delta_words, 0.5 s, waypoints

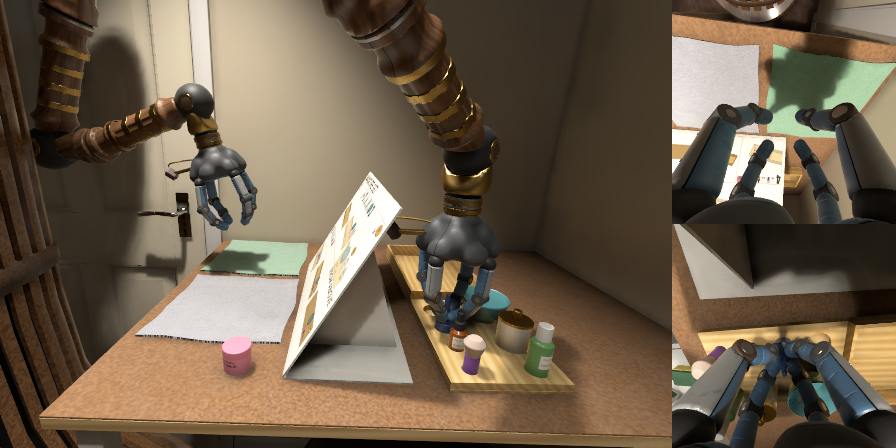R 211 295 517, 0 100 0, 75 0 66, 9, tips 0 -14 178, 14 0 179, 0 14 179, -14 0 178. L -245 211 785, 28 96 3, -76 19 63, 52, tips 0 36 179, 36 0 179, 0 -36 179, -35 0 179. Base. Camera 349, 1 27 96, 100 -4 0

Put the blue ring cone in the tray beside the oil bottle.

R right 0 ccw 1 open 8t500496500i504500500m500504500r496500500 L open 1t500500500i500500500m500500500r500500500 B500500500
